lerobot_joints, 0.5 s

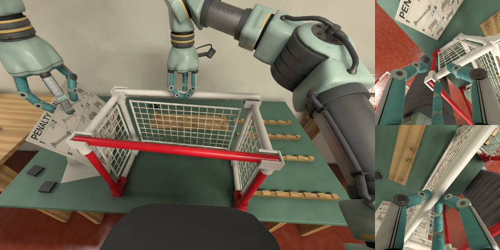R joints 107 1 -85 63 -123 128 20, 538 40 336, 0 -1 -100, -100 3 0, 11, tips 0 -24 146, 4 7 144, -7 6 143. L joints 131 59 -103 107 -112 133 -8, 404 331 384, 0 0 -100, 99 -16 0, 44, tips 0 30 147, 26 -15 147, -26 -15 147. Torso joints 307. Base. Head 3 44. Camera 108 7 615, 72 4 -70, 5 -100 0
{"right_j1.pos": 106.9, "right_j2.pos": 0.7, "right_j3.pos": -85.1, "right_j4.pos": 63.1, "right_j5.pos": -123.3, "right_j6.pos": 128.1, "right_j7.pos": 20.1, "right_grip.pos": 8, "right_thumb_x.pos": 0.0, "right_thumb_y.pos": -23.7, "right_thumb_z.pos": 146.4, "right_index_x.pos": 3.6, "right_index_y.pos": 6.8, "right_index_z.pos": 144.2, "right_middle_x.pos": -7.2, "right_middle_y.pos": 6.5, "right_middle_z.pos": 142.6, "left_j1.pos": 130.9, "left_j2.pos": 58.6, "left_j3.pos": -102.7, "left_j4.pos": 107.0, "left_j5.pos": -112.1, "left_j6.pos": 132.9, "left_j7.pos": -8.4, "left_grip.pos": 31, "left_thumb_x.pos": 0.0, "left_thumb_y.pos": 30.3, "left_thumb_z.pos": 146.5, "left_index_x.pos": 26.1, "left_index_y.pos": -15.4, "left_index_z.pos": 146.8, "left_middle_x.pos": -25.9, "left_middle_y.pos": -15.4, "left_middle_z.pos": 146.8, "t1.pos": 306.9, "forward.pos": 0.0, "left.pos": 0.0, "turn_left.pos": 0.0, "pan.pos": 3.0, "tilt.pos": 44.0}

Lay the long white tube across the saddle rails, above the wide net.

{"right_j1.pos": 107.0, "right_j2.pos": 0.5, "right_j3.pos": -85.0, "right_j4.pos": 62.8, "right_j5.pos": -123.1, "right_j6.pos": 128.1, "right_j7.pos": 20.0, "right_grip.pos": 0, "right_thumb_x.pos": 0.0, "right_thumb_y.pos": 1.2, "right_thumb_z.pos": 134.0, "right_index_x.pos": -16.5, "right_index_y.pos": -12.1, "right_index_z.pos": 125.2, "right_middle_x.pos": 12.1, "right_middle_y.pos": -6.0, "right_middle_z.pos": 127.6, "left_j1.pos": 130.9, "left_j2.pos": 58.7, "left_j3.pos": -102.7, "left_j4.pos": 107.0, "left_j5.pos": -112.1, "left_j6.pos": 132.9, "left_j7.pos": -8.4, "left_grip.pos": 31, "left_thumb_x.pos": 0.0, "left_thumb_y.pos": 30.6, "left_thumb_z.pos": 146.7, "left_index_x.pos": 25.7, "left_index_y.pos": -15.5, "left_index_z.pos": 146.2, "left_middle_x.pos": -25.8, "left_middle_y.pos": -15.4, "left_middle_z.pos": 146.8, "t1.pos": 306.9, "forward.pos": 0.0, "left.pos": 0.0, "turn_left.pos": 0.0, "pan.pos": 3.0, "tilt.pos": 44.0}
